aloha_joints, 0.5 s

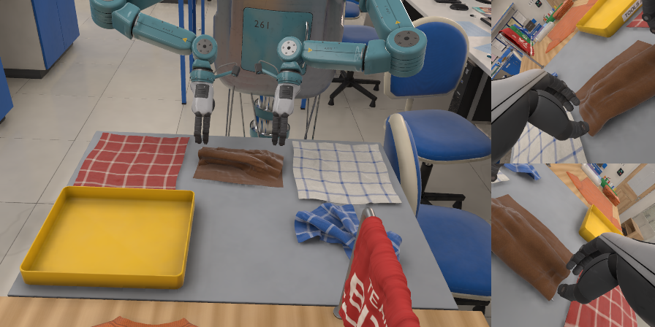R joints 83 46 -109 129 24 -75 96, 425 -152 65, 2 0 -100, 100 5 2, 29, tips 15 25 124, 21 69 125, 4 69 125. L joints 78 22 -102 122 26 -95 107, 413 40 77, 6 -1 -100, -100 -5 -6, 31, tips 15 -23 125, 21 -70 125, 4 -70 125. Torso joints 309. Base. Camera 1446 62 685, -82 -8 -56, -13 99 5
[1.361, 0.381, -1.784, 2.134, 0.450, -1.662, 1.874, 0.33, 0.015, -0.023, 0.125, 0.021, -0.070, 0.125, 0.004, -0.070, 0.125, 1.447, 0.802, -1.895, 2.251, 0.415, -1.309, 1.674, 0.30, 0.015, 0.025, 0.124, 0.021, 0.069, 0.125, 0.004, 0.069, 0.125, 0.309, 0.000, 0.000, 0.000]

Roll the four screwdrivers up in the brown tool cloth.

[1.367, 0.382, -1.771, 2.128, 0.487, -1.664, 1.857, 0.33, 0.015, -0.023, 0.125, 0.021, -0.070, 0.125, 0.004, -0.069, 0.125, 1.435, 0.804, -1.901, 2.254, 0.388, -1.312, 1.683, 0.31, 0.015, 0.025, 0.124, 0.021, 0.069, 0.125, 0.003, 0.069, 0.125, 0.309, 0.000, 0.000, 0.000]
